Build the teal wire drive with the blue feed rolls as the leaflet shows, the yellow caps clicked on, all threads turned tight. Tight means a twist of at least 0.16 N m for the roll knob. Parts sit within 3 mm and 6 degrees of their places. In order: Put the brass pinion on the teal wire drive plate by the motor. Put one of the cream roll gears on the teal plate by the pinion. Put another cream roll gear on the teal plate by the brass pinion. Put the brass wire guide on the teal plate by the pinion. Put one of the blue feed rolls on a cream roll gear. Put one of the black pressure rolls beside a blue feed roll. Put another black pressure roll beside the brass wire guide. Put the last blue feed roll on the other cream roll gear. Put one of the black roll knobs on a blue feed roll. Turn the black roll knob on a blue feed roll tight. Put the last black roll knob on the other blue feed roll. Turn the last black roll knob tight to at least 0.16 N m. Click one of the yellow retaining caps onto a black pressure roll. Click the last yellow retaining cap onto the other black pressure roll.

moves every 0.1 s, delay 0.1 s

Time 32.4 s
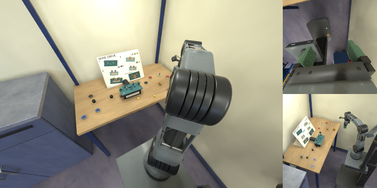C546 R555598368500600499588500548094e525538289 E472547

hold
R500497500
R500490500e500491500
R500483500e500482500
R500482500e500479500
R500486500e500484500
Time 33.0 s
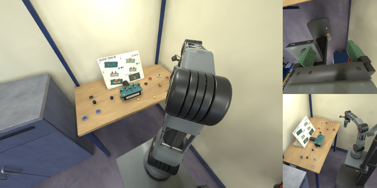C546 R555598368500600499588500548094e525539288 E472547

R500493500e500492500
hold
hold
hold
hold
B502500498
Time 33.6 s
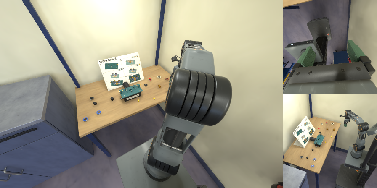C546 R555598368500600499588500548094e525538288 E472547

B510500490
B523500479
B535499467
B545498457
B553497449
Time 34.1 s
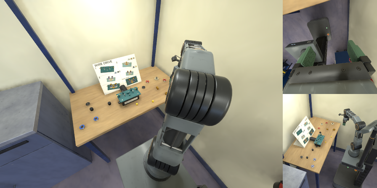C546 R555598368500600500588500548094e526538286 E472547

R501500501 B558497446
B562497443
B563497442
B561497444
B557497448
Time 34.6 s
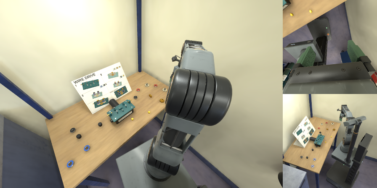C546 R555598368500600499588500548094e527538285 E472547

B549498455
B540498464
R500500499 B529499474
B517499486
hold
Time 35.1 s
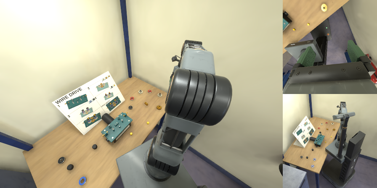C546 R555599368500600499588500548094e526538287 E472547

hold
R500499499
hold
hold
hold
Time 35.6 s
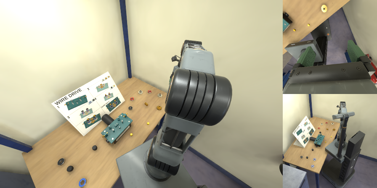C546 R555598368500600499588500548094e526538288 E472547

hold
hold
E506502
E527511
E558523
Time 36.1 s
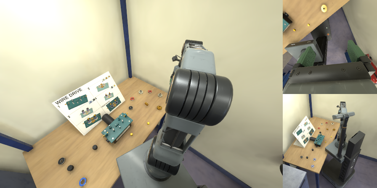C547 R557598367500600499589500546094e526538288 E473547

E587535
E603541
E598539
E572529
hold
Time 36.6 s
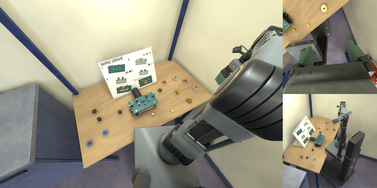C557 R610595330500600500600500502094e547535273 E499557

hold
hold
hold
hold
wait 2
R499509506500500500460
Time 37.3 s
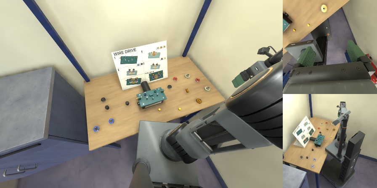C559 R618595320500600500600500493094e551535269 E505560

R497521513500499500460
R496533518500499500460
R497542521500499500460
R497547522500499500460
R496549521500500500462
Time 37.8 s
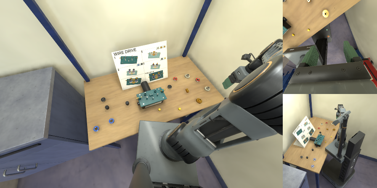C559 R616611329500600499600500494069e555536274 E505560

R496549519501500500500
R497550518501499500500
R498551516
R498552514
R498553511
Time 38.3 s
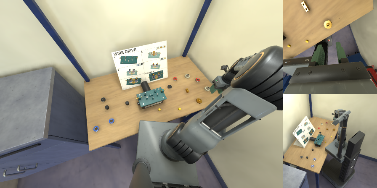C559 R615639338499600499600501495035e565541286 E505560

R498552509501499499500
R499549506
R500544504500499500500
R500534502500499500500
R500523501
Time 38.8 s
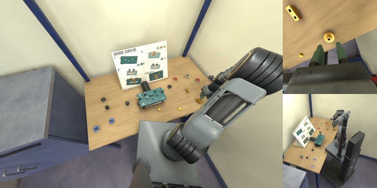C560 R614666342499600499600501497035e576551299 E505560

R500512500
hold
hold
hold
R499508500
R498516501500501500500
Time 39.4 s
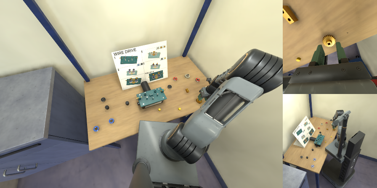C559 R614670342500600500600500497035e578554302 E505560

R498518501
R500515500
R500509499
hold
hold
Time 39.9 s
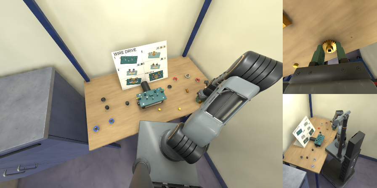C559 R613678342500600500600500496035e581558306 E505560

R500500500500500500476
hold
R500501500
hold
hold
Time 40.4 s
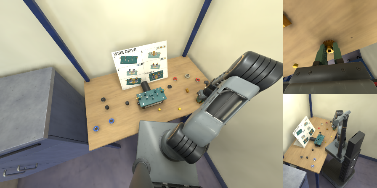C559 R613678342500600500600500496019e581558306 E505560

hold
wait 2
R496490500500499500490
R490479499500497500500
R477471497500496500500
R464470494500495500500
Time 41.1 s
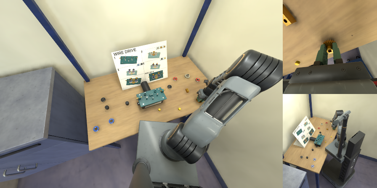C560 R611674342500600500600500498019e578555304 E505560

R455473492500495500500
R451477490500495501500
R450480488500495501500
R449483487500495500500
R449485487500495500500
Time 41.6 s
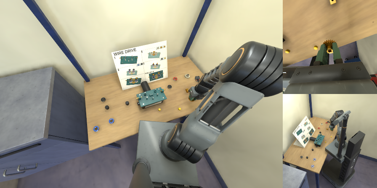C560 R587660337500600500600500508018e561542292 E505560

R448486486500495501500
R448487487500495501500
R447488489500495501500
R445490492499494501500
R445492496499494501500
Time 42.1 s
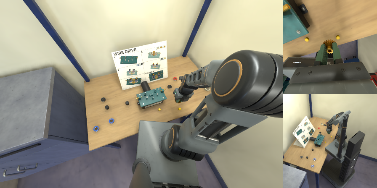C559 R559652330501600500599499517018e547536278 E505560

R446494502500495501500
R446496507500495501500
R450499513500495501500
R456503517500495501500
R469508515500495501500
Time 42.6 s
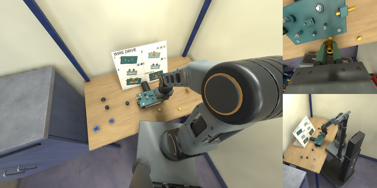C559 R530649332501600500596499527018e541536277 E505560

R481511511500495501500
R492507506
hold
R500500500
hold
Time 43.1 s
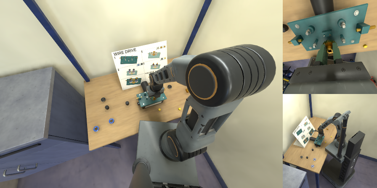C560 R520653337500600500594500533018e537538285 E505560

hold
R500500500500499500500
R500501499
R500503499499499500500
R500504500
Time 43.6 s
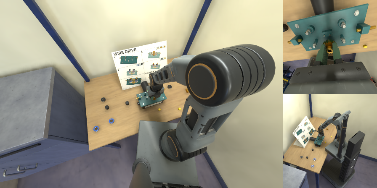C559 R520653337500600500594500534018e537538285 E505560

R500505501
R500505500
R500505500
R500504500
R500504500
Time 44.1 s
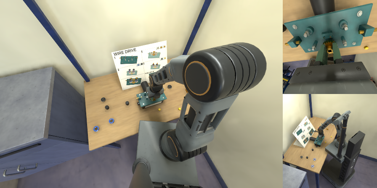C559 R520656337500600499594500534018e536539288 E505560

R500505500
R500505500
R500504499
R500502499
hold
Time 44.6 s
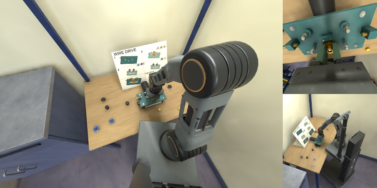C560 R520659336500600499594500534018e535539290 E505560

R501500500500500500500
hold
R500500500500500500512
hold
hold
hold
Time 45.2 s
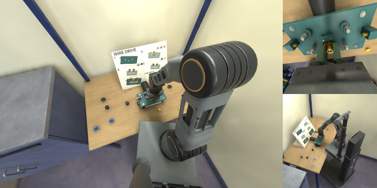C559 R520659337500600499594500534024e535539290 E505560

hold
hold
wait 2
R500490500
R501480500
R506478503
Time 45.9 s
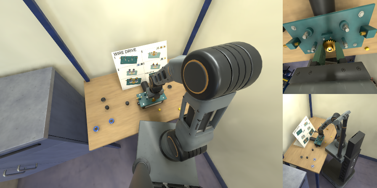C560 R520656336500600499594500534030e536539288 E505560

R512482509500501500504
R523487519
R533492527500502500500
R540496532
R541500534
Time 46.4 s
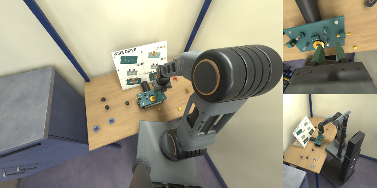C559 R532649346499600500595501532034e540538286 E505560

R542502535500501499500
R543504535500502499500
R543505534
R542506534501501499500
R542508534501501499500
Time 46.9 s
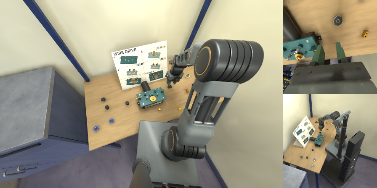C559 R555650365499600499595501530034e547543300 E505560

R542509534500502500500
R542509534
R542510534501501499500
R542512534501501499500
R541513533
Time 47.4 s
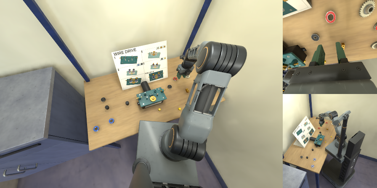C559 R578655383500600499596501528034e558555315 E505560

R540515533500502499500
R540516533
R536518530501501500500
R531520526501501500500
R521519518501502499500
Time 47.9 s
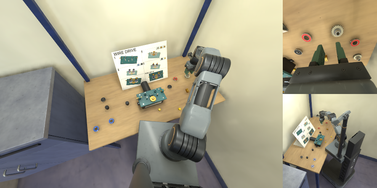C559 R599664400499600499597501525034e569576328 E505560

R512517511
R505510505
hold
hold
hold
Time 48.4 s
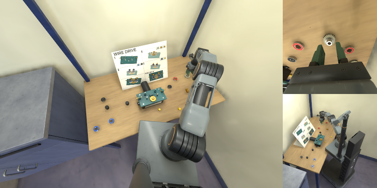C559 R604669404500600500597500524034e573587332 E505560

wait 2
R500500501
hold
R499501501
hold
R500500500
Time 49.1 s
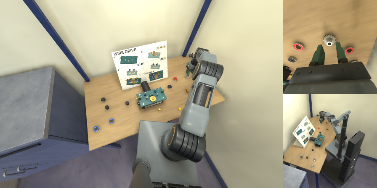C559 R604669405500600500597500524034e573587332 E505560

hold
R500504500
R499512501
R499517501
R499517501
R500512500
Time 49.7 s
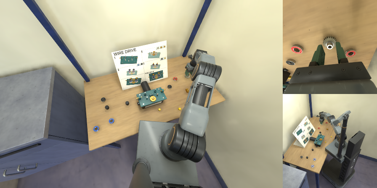C560 R604674405500600500597500524034e573590333 E505560

R500505500
hold
R500500500500500500476
hold
hold
hold
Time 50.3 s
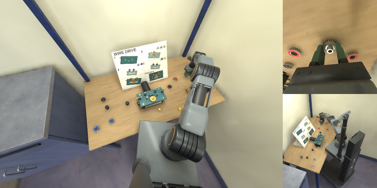C559 R604677405500600500597500524034e573592333 E505560

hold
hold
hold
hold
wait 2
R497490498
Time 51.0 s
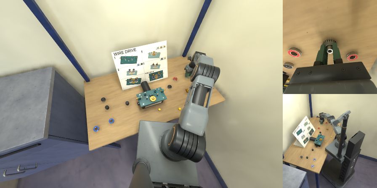C559 R604677405500600500597500524018e573592333 E505560

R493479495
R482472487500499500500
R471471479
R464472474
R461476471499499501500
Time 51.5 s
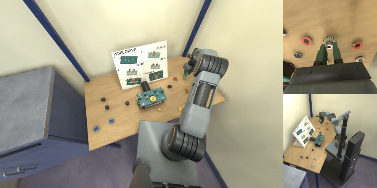C559 R594665398501600501597499525019e569577329 E505560

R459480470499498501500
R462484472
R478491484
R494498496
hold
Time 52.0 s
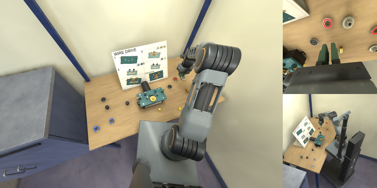C559 R578656386500600500596500526010e559558318 E505560

hold
hold
R507501505500501500524 B500500500
R515504511500502500500
R524508518500503500500
